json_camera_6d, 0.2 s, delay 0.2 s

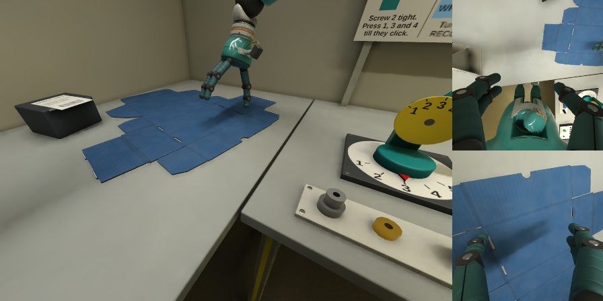R 5 -145 483, -23 93 29, -78 1 -63, 126, tips 0 -75 145, 12 74 146, -12 74 146. L -254 -237 -13, 0 82 57, 70 -41 59, 87, tips 0 53 146, 12 -52 147, -12 -52 147. Base. Head -46 35. Camera 1042, 0 -82 -57
{"right": {"position": [0.005, -0.145, 0.483], "rotation": [0.585, 0.370, -0.722, -0.779, 0.009, -0.627], "gripper": 0.126, "thumb": [0.000, -0.075, 0.145], "index": [0.012, 0.074, 0.146], "middle": [-0.012, 0.074, 0.146]}, "left": {"position": [-0.254, -0.237, -0.013], "rotation": [-0.719, -0.395, 0.572, 0.695, -0.408, 0.592], "gripper": 0.087, "thumb": [0.000, 0.053, 0.146], "index": [0.012, -0.052, 0.147], "middle": [-0.012, -0.052, 0.147]}, "base": [0.000, 0.000, 0.000], "head": [-0.799, 0.604]}

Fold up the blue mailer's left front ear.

{"right": {"position": [-0.022, -0.152, 0.500], "rotation": [0.658, 0.379, -0.651, -0.747, 0.225, -0.625], "gripper": 0.126, "thumb": [0.000, -0.075, 0.145], "index": [0.012, 0.074, 0.146], "middle": [-0.012, 0.074, 0.146]}, "left": {"position": [-0.254, -0.237, -0.013], "rotation": [-0.719, -0.395, 0.572, 0.695, -0.408, 0.591], "gripper": 0.088, "thumb": [0.000, 0.053, 0.146], "index": [0.012, -0.052, 0.147], "middle": [-0.012, -0.052, 0.147]}, "base": [0.000, 0.000, 0.000], "head": [-0.799, 0.604]}
